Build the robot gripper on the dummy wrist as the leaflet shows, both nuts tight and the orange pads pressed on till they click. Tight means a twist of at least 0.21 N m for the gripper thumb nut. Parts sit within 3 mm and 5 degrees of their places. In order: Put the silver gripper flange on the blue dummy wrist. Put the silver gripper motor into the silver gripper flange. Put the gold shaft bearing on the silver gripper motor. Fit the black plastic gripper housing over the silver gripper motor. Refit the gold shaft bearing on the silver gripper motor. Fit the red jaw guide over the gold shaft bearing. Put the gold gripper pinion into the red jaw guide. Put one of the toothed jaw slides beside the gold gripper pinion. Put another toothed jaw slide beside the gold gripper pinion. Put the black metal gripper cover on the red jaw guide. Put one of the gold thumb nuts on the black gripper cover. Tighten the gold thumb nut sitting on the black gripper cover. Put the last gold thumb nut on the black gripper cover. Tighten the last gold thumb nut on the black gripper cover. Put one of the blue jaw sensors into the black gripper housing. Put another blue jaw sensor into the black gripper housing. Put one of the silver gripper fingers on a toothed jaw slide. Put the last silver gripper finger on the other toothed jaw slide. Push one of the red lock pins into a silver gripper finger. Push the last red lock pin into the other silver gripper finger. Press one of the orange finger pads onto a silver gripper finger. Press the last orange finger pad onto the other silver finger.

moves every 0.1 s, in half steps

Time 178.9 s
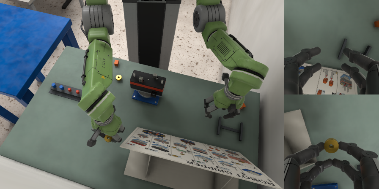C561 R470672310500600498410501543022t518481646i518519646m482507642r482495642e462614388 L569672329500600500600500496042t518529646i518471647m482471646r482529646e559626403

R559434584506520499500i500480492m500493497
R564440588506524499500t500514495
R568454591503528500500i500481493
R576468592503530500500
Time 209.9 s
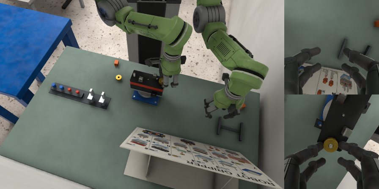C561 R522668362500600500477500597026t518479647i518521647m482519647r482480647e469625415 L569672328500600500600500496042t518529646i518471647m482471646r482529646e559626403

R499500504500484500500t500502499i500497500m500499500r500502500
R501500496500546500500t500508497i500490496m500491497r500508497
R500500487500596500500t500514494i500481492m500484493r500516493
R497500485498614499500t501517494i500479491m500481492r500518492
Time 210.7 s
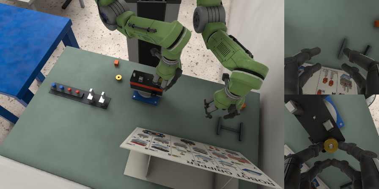C561 R521668357500600500580500560022t519480647i518519646m482505642r482493642e471629412 L569672328500600500600500496042t518529646i518471647m482471646r482529646e559626403

R481498498500616500500i500481493m500495498
R482498501500618500500t500514495i500482493r500505498
R484498505500610500500t500511496i500486495m500497498r500504498
R489498507500566500500t500504499i500495499m500499500r500501500
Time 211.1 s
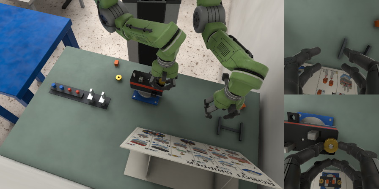C561 R517668357500600500597500477023t518480647i518519646m482505642r482493643e470631412 L569672328500600500600500496042t518529646i518471647m482471646r482529646e559626403

R498498506500514500500t500499500i500501500m500501500r500499500
R508498503500456500500t500498500m500501500
R516498502500408500500t500498500i500501500m500502500r500498500
R518498504500388500500t500498500i500502500m500502500r500497500
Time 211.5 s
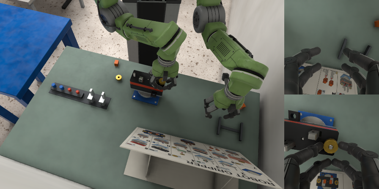C561 R518668357500600500600500503027t518477647i518521647m482507643r482492643e470631412 L569672328500600500600500496042t518529646i518471647m482471646r482529646e559626403

R515498507500384500500t500495499i500505500m500508501r500491501
R513500510500386500500t501495499m500514502r500488502
R511500511500386500500t501497499m500514503r500488503
R509500515500386500500t500501500m500511503r500491503
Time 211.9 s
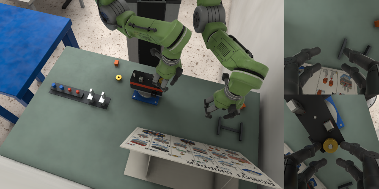C561 R522668359500600500562500579037t519472646i518525647m482518644r482481645e471628412 L569672328500600500600500496042t518529646i518471647m482471646r482529646e559626403

R506500518500386500500t500503500i500496500m500501502r500499502
R501500521500386500500t500508500i500494500r500503501
R498498519500394500500t500510500m500496500r500505500
R499498512500436500500t500505500i500494500m500495500r500505500
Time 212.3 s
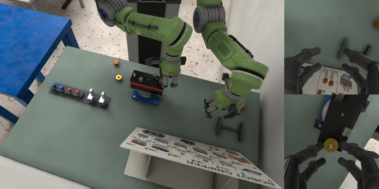C561 R522668362499600500481500598026t518479647i518521647m482520646r482480647e470625414 L569672328500600500600500496042t518529646i518471647m482471646r482529646e559626403

R498498506501478498500t500501500i500498500m500499500r500502500
Rt500506497i500489496m500491497r500509497
R499500502t500513495i500481492m500484493r500516493
R500500500500508500500t500516493i500477490m500480491r500520491
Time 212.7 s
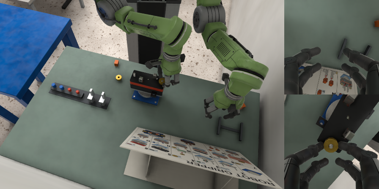C561 R522668363500600500472500596023t519480646i518519646m482512644r482489644e469625415 L569672328500600500600500496042t518529646i518471647m482471646r482529646e559626403

R501498496500540500500t500515494i500479491m500487494r500513494
R500498490499574502500t500516494i500478491m500491497r500509496
R499498489499590502500r500508497
R496498489498594499500t500515495i500479492m500492497
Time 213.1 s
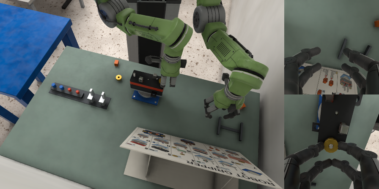C561 R522668360499600500519500598022t518480646i518519646m482506642r482494642e471627413 L569672328500600500600500496042t518529646i518471647m482471646r482529646e559626403

R493498489498594499500
R492498491500592500500
R488498493500592500500i500480492m500493497
R486498495500592500500t500515495m500494497r500507497
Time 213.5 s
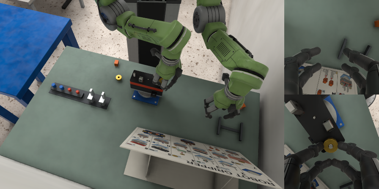C561 R521668358500600500578500562022t518480647i518518646m482506642r482494642e471629412 L569672328500600500600500496042t518529646i518471647m482471646r482529646e559626403

R487498497500592500500t500514495i500481493
R486498499500594500500i500482493m500495498r500506497
R486498502500594500500r500505498
R486498505500586500500t501513495i500483494m500496498
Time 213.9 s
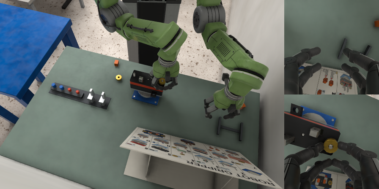C561 R518668357500600500600500496023t517480647i518518646m482506642r482494642e470631412 L569672328500600500600500496042t518529646i518471647m482471646r482529646e559626403

R491498505501554498500
hold
Rr500504498
hold
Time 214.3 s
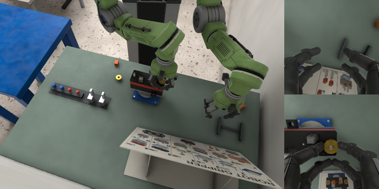C561 R517668357500600500596500473023t518480647i518519647m482506643r482494643e470632412 L569672328500600500600500496042t518529646i518471647m482471646r482529646e559626403

Rt501510497i499487496m500497499r500503499
Rt500503499i500496499m500499500r500501500
Rt500499500i500501500m500501500r500499500
Rt500499500i500501500m500501500r500499500
R499498502t500498500i500502500m500502500r500498500
Rt500498500i500502500m500503500r500498500
Rt500495500i500505500m500509501r500492501
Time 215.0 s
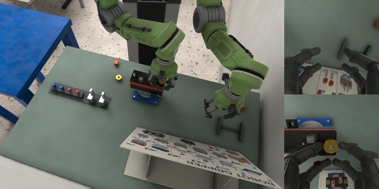C561 R517668357500600500596500473029t518476647i518522647m482509643r482491643e470632412 L569672328500600500600500496042t518529646i518471647m482471646r482529646e559626403

Rt500494499i500506499m500514502r500486502
Rt500497500m500514503r500485503
Rt500500499i500502500m500510503
R500498503500492500500t500502500m500506502r500493502
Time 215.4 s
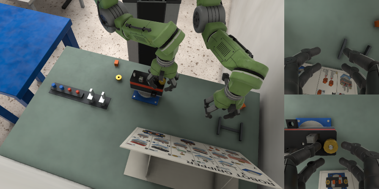C561 R517668357500600500596500474038t518473646i518527647m482524646r482476646e470632412 L569672328500600500600500496042t518529646i518471647m482471646r482529646e559626403

R507500501499452502500
R513500500499410502500m500502500
R515498504500390500500r500499500
R515498507500386500500
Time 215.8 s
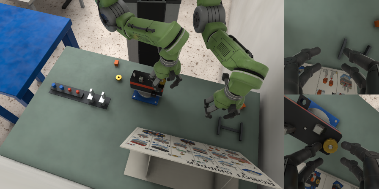C561 R520668357499600500592500540037t518474646i518526647m482526646r482474647e471630411 L569672328500600500600500496042t518529646i518471647m482471646r482529646e559626403

R514500511500386500500
R511500516500386500500
R508498516500386497500
R505498516501394498500
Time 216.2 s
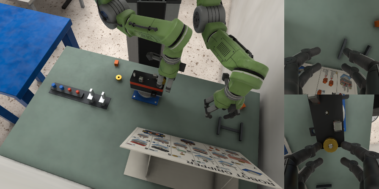C561 R522668360500600500529500596037t518474646i518526647m482526646r482474647e471627413 L569672328500600500600500496042t518529646i518471647m482471646r482529646e559626403

R501500511500434500500
hold
hold
hold
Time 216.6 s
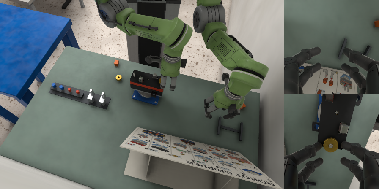C561 R523668361500600500510500600037t518474646i518526647m482526646r482474647e470627413 L569672328500600500600500496042t518529646i518471647m482471646r482529646e559626403

R498498506500476500500
R498496509500456500500t500503500i500496500m500498500r500503500
R498498506498470499500t500508500i500491500m500492500r500509500
R498498503498490499500t500512500i500487500m500488500r500512500
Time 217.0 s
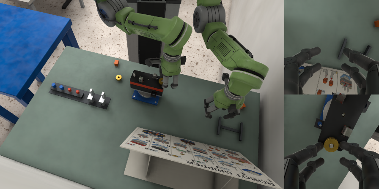C561 R522668362500600500489500599027t518478647i518522647m482522647r482478647e470626414 L569672328500600500600500496042t518529646i518471647m482471646r482529646e559626403

Rt500511500i500489499m500488500r500512500e499480502
Rt500499500i500499499m500495500r500506500
Rt500501499i500495498m500498500r500502500e500486500
Rt500512495i500482493m500490495r500511495
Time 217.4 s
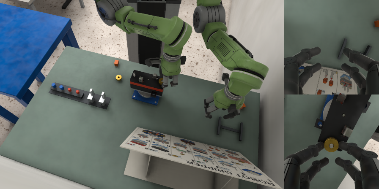C561 R522668362500600500488500599025t518479647i518520647m482514647r482486647e469625414 L569672328500600500600500496042t518529646i518471647m482471646r482529646e559626403

R500500503t500521492i500472488m500479490r500521489
R499500502500500500500t500528487i500463481m500471483r500530482
R499500502m500478488r500522487
Rt500526488i500465482m500480488r500520488
Rt500525489m500481489r500519489
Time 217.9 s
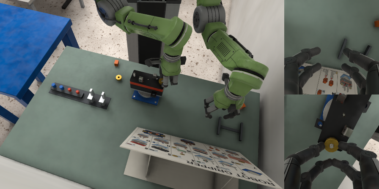C561 R523668362500600500489500599022t518481647i518519647m482506642r482495642e470625414 L569672328500600500600500496042t518529646i518471647m482471646r482529646e559626403

Ri500465483
hold
R499500502500502500500
R500500500500514500500
R498500499500528500500t500524489i500466483m500482490r500518490
R500500497500534500500
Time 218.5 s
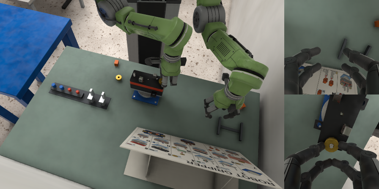C561 R523668361500600500499500600021t518481647i518519647m482506642r482495642e470625414 L569672328500600500600500496042t518529646i518471647m482471646r482529646e559626403

R500500497500536500500
R498500496500536500500i500467484
R497500498500532500500
R497500500500520500500
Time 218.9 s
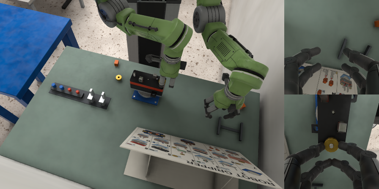C561 R522668360500600500525500597021t517481647i518519647m482506642r482495642e471626413 L569672328500600500600500496042t518529646i518471647m482471646r482529646e559626403

hold
hold
R500498503498502499500t501518493i500474489m500486493r500514493
R499498504498500499500t500506498i500491497m500495498r500505498
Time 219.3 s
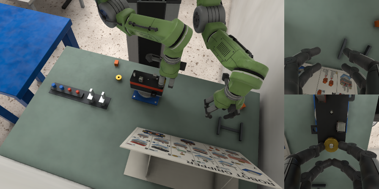C561 R522668360500600500527500596022t517481647i518519647m482506642r482495643e471626413 L569672328500600500600500496042t518529646i518471647m482471646r482529646e559626403

R501498506500484500500t500499500i500501500m500501500r500499500
R499500507500472500500t500499500m500501500
R499500504500480500500t500499500i500502500m500502500r500499500
Rt500498500i500502500m500502500r500498500
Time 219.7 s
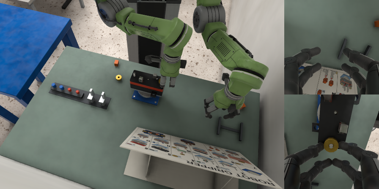C561 R523668361500600500513500599026t517479647i518521647m482508643r482493643e470626413 L569672328500600500600500496042t518529646i518471647m482471646r482529646e559626403

Rt501495500i500505500m500508501r500492501e496492502
Rt501492499i500507499m500514502r500484502
Rt501495500i500504500m500514503r500484503
Rt501499499i500502499m500511502r500488502
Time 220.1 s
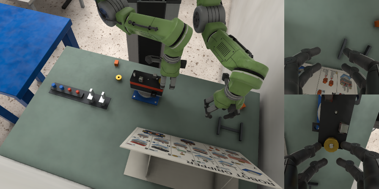C561 R523668360500600500513500599039t518472647i518527647m482519645r482481645e470625414 L569672328500600500600500496042t518529646i518471647m482471646r482529646e559626403

R498494503t501505500i500496500m500504502r500496502
R496476502t501504499i500494498m500495499r500505499
R482462496500504500500t500501500i500499500m500501500r500499500
R447464487500512500500t500501500i500498500m500498500r500502500
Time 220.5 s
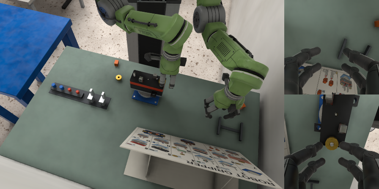C561 R521664360500600500514500599031t519476646i518523646m482521646r482479646e470623413 L569672328500600500600500496042t518529646i518471647m482471646r482529646e559626403

R414468476500518500500t500506498i500492498m500493498r500507498
R394472470500522500500t500502500i500499500m500501500r500499500
R385476469500526500500m500502501r500498501
R383482467500528503500
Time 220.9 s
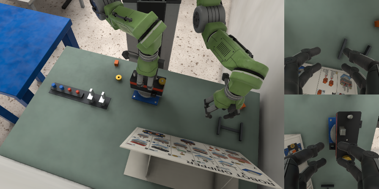C561 R500657353501600500530500595026t519478646i518520646m482520646r482479646e463620417 L569672328500600500600500496042t518529646i518471647m482471646r482529646e559626403

R383488467500526503500
R382494466500526503500
R382502466500526503500
R383514467499526502500
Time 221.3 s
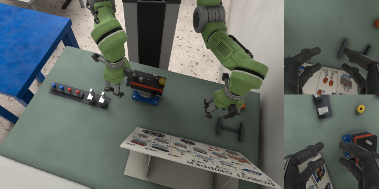C561 R474656346501600501549499587029t519478646i518522646m482522647r482477647e459618417 L569672328500600500600500496042t518529646i518471647m482471646r482529646e559626403

R385524469499526502500
R388538468499526504500
R395548469499524504500
R407552473499522502500
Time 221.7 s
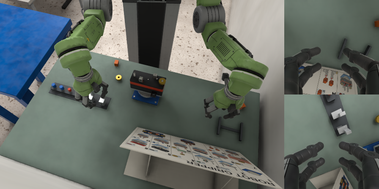C561 R448665337501600501566499575029t519477646i518522646m482522647r482477647e455623410 L569672328500600500600500496042t518529646i518471647m482471646r482529646e559626403

R422546480499518502500
R443534486498512503500
R466522491498508503500
R484510498
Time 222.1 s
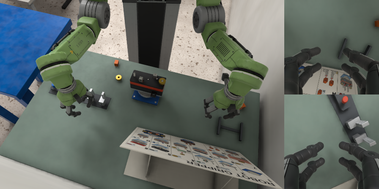C561 R437672334500600500572500569029t519477646i518522646m482522647r482477647e453625408 L569672328500600500600500496042t518529646i518471647m482471646r482529646e559627403

hold
hold
hold
hold
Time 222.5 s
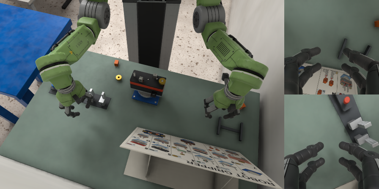C561 R437672334500600500572500569029t519477646i518522646m482522647r482477647e453625408 L569672328500600500600500496042t518529646i518471647m482471646r482529646e559626403

hold
B496500493
B488501478
B477501461
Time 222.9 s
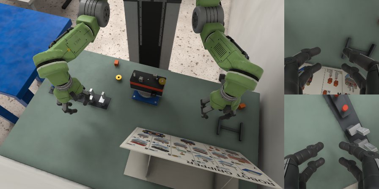C561 R432673340499600500575500566029t519477646i518522646m482522647r482477647e452625412 L564673328500600500600500492042t518529646i518471647m482471646r482529646e558627404

B469502448
B465503442
B465503442
B470502450
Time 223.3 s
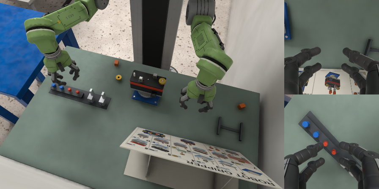C561 R417672372500600499586501552029t519477646i518522646m482522647r482477647e450625436 L545671337500600499597500475042t518529646i518471647m482471646r482529646e552627411

B479501463
B490501481
hold
hold
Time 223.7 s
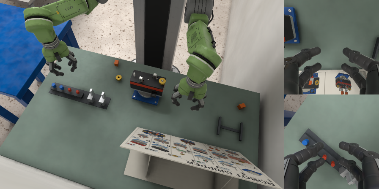C561 R414672378500600500588500547029t519477646i518522646m482522647r482477647e450625445 L540672338500600500595500470042t518529646i518471647m482471646r482529646e550626413

hold
hold
hold
hold
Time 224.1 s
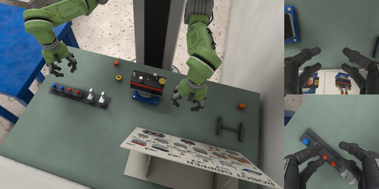C561 R414672379500600500588500548029t519477646i518522646m482522647r482477647e450625446 L540672338500600500595500470042t518529646i518471647m482471646r482529646e550627413

hold
hold
L480492500
L454482504
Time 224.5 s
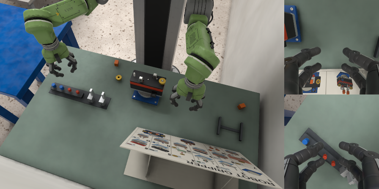C561 R414672378500600500588500548029t519477646i518522646m482522647r482477647e450625445 L537671338500600500595500470042t518529646i518471647m482471646r482529646e550626413

L425470508
L402462512
L386460520
L381462529
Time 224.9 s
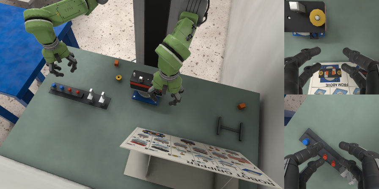C561 R414672379499600500588501548029t519477646i518522646m482522647r482477647e450625446 L515663341501600500595499470042t518529646i518471647m482471646r482529646e544624410

L385470547502498501500
L390478564
L399490581
L406496591
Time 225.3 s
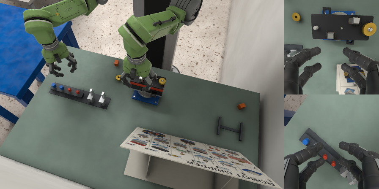C561 R414672379500600500588500548029t519477646i518522646m482522647r482477647e450625446 L491660356501600500596499471042t518529646i518471647m482471646r482529646e537622412

L409500597
L412506594
L418530586502498501500
L429560574
